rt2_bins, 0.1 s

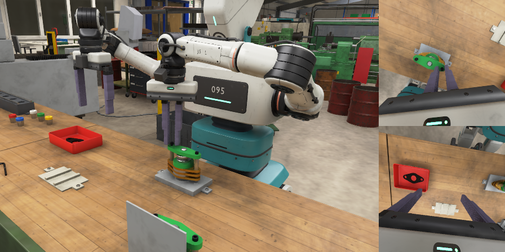R 401 -290 177, 0 0 -100, -1 100 0, 128. L 349 -16 117, 0 0 -100, 50 -87 0, 19. Base. Camera 934 496 418, -75 -58 -32, -62 79 2

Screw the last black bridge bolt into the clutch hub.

0 128 128 128 128 128 128 0 128 128 128 128 128 169 218 128 128 128
